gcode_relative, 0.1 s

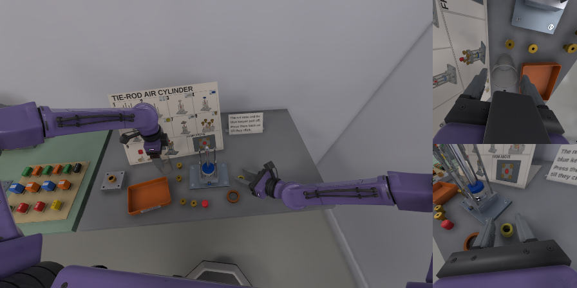R 482 -58 41, 50 74 -46, 83 -56 0, 44. L 505 264 97, 0 0 -100, -98 -19 0, 74. Base. Head 6 51. Camera 126 8 680, 62 6 -78, 10 -99 0

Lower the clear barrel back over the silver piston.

G4 P0
